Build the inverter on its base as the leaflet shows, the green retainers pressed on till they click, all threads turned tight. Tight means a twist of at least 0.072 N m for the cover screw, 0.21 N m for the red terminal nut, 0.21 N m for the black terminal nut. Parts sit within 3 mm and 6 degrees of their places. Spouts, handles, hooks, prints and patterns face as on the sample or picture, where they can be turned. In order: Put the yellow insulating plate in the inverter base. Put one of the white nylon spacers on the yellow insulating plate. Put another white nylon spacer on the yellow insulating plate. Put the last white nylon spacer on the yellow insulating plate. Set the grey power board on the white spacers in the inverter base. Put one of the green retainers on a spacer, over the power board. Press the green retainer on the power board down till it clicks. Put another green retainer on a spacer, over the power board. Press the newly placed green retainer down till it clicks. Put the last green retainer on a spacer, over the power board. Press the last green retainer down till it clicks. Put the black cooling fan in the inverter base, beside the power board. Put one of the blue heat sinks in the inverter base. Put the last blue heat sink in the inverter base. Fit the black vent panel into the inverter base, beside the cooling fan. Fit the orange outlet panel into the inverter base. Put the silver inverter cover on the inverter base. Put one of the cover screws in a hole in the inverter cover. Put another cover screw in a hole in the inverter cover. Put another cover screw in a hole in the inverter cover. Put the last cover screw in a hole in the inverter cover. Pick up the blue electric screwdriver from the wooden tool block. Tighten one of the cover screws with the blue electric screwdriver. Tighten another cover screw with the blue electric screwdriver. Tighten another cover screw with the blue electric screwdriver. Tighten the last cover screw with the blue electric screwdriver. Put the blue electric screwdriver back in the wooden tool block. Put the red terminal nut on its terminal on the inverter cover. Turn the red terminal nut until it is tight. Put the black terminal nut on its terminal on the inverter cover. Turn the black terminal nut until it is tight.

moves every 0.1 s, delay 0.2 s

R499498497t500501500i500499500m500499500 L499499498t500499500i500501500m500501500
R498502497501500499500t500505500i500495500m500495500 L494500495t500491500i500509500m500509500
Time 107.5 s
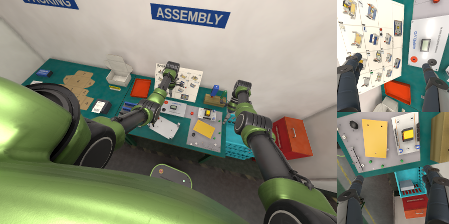C561 R605699358500600500537500593126t500425646i512574647m488574647e582613298 L511692416517588545468548418126t500575645i512426647m488426647e475630324

R497507496503500499500 L486501489499499500500t500488500i500512500m500512500
R494518491506500498500t500504500i500496500m500496500 L474503481498499501500t500489500i500511500m500511500
R490527483510499497500t500503501i500498501m500498501 L462504473496498501500t500489500i500511500m500511500
R485534471510499496500t500511503i500492502m500492502 L452506467496498501500t500489500i500511500m500511500
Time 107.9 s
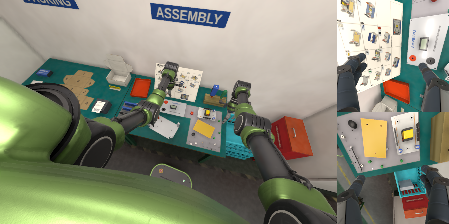C561 R604701357501600501537499593122t500430646i512569647m488569647e581614297 L508693414517588544468547418112t500565646i512436647m488436647e474631323

R480537461508499497500t500503501i500498501m500498501 L444507464496498501500t500489500i500511500m500511500
R475534455507498497500t500508501i500493501m500493501 L439508464498498501500t500489500i500511500m500511500
R471529451508498497500t500513502i500490502m500490502 L436508468501497500500t500489500i500511500m500511500
R470523453508497498500t500498499i500502499m500502499 L435508470502497501500t500489500i500511500m500511500
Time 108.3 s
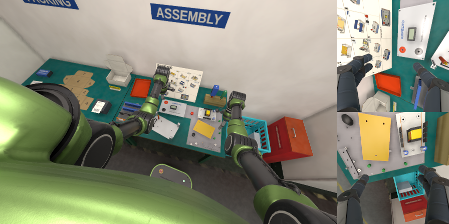C561 R600712349504599511535488593111t500436648i512564648m488564648e575632282 L492695404515590541470543415087t500553646i512449647m488449647e466639314

R471519458t500491498i500507498m500507498 L434508471503497501500t500489500i500511500m500511500
R476516468502498500500 L435508470502498502500t500489500i500512500m500512500
R482513477499498500500t500494498 L435509470501498503500t500488500i500512500m500512500
R489509485 L436509469499498504500t500488500i500512500m500512500
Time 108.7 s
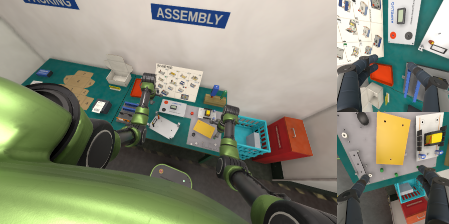C561 R590720335506598519532480592112t500436647i512564648m488564648e567647261 L471698395514589543472545415061t500539646i512462647m488462647e458647302

L437509468498498504500t500496499i500503499m500503499
L437509466498499504500t500486496i500511497m500511497
L438509464497499505500t500497499i500502499m500502499
L439509462496499505500t500488497i500510498m500510498
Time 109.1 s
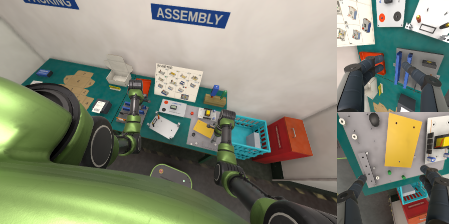C561 R587724330506598518531481593118t500432646i512567647m488567647e564649255 L449701385510590543472544414039t500528645i512472646m488472646e452651291

L440509460494498505500t500502502i500500502m500500502
L441509459493498504500t500494499i500504500m500504500
L442509458493498504500t500505502i500498501m500498501
L443509457492498504500
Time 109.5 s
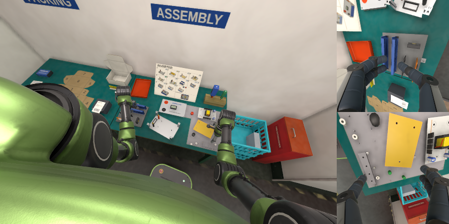C561 R587723330506598518531481593118t500432646i512567647m488567647e564649255 L428704372505592538471538412025t500520644i512479646m488479646e449653283

L445508455491497503500
L446508454490497503500
L447508453490496502500
L448508451489496501500
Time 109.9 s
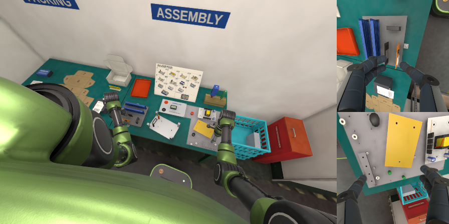C561 R587723330506598518531481593118t500432646i512567647m488567647e564649255 L409707358501595530472529408029t500524645i512478646m488478646e447653278

L449508450489495500500
L450507449488495499500
L451507448488494498500
L451506449489494498500
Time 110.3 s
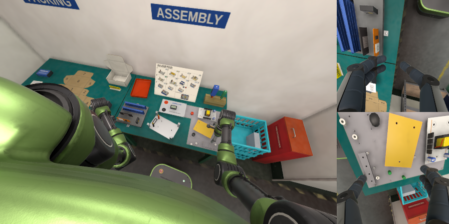C561 R587723330506598518531481593118t500432646i512567647m488567647e564649255 L392710342500598518476518404029t500524645i512478646m488478646e445653277

L449507450490494499500
L449507456492496500500
L452506462494497501500
L460505470495498501500
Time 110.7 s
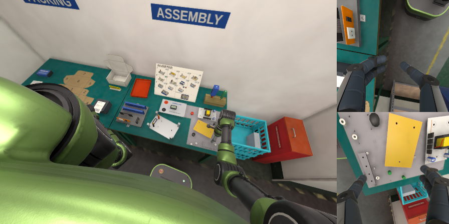C561 R587723330506598518531481593118t500432646i512567647m488567647e564649255 L375713325501600506483506402029t500524645i512478646m488478646e440653279

L469504478
L480502486498499501500
hold
L497499496
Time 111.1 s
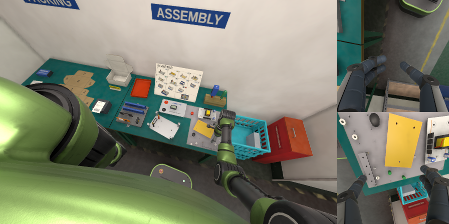C561 R587723330506598518531481593118t500432646i512567647m488567647e564649255 L362715316501600501485501401029t500524645i512478646m488478646e433651281

hold
hold
hold
hold
hold
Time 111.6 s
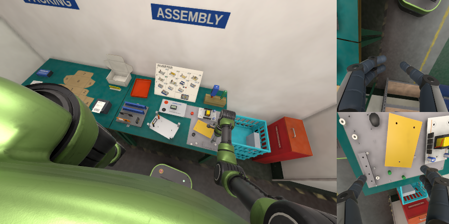C561 R587723330506598518531481593118t500432646i512567647m488567647e564649255 L360715314501600500486500401029t500524645i512478646m488478646e432651281

R501500498
L501498498
R501499498
R500499498
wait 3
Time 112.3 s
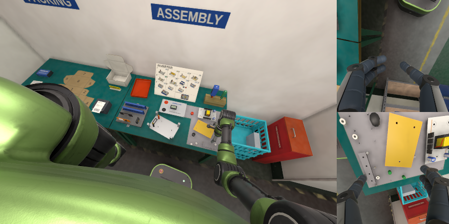C561 R587723330506598518531481593118t500432646i512567647m488567647e564649255 L360715314501600500486500401029t500524645i512478646m488478646e432651281

B501501499
B505507495
B512517488
B520528480
R498500503 L497503503499500500500 B528537474
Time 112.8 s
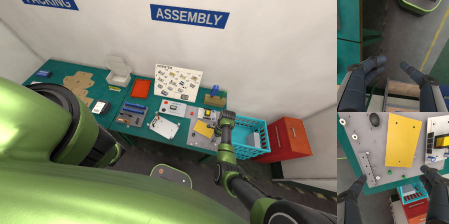C560 R586723331506598518531481593118t500432646i512567647m488567647e564649256 L360714315500600501486501401029t500524645i512478646m488478646e431651281

B534544469
B537549465
B538551464
B537549465
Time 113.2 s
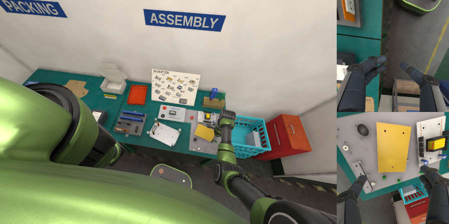C561 R587723331506598518531481593118t500432646i512567647m488567647e566649254 L360715315500600500486500401029t500524645i512478646m488478646e433651278

L502498497 B534544468
B529538472
B523530478
B515520485
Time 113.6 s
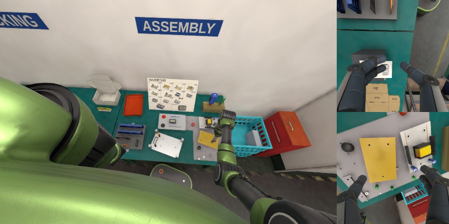C561 R588723329506598518531481593118t500432646i512567647m488567647e567649252 L361716314500600500486500401029t500524645i512478646m488478646e434651277

hold
hold
hold
hold
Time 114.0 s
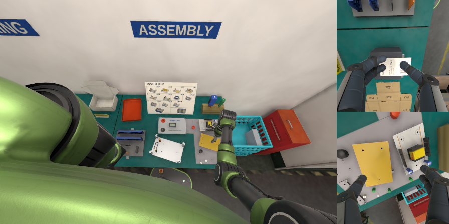C561 R588723328506598518531481593118t500432646i512567647m488567647e565649252 L361715313500600499486500401029t500524645i512478646m488478646e434651278

hold
hold
hold
hold
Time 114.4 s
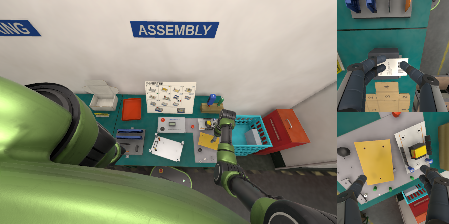C561 R586723331506598518531481593118t500432646i512567647m488567647e564649256 L360715315500600500486500401029t500524645i512478646m488478646e431651282

hold
hold
hold
hold
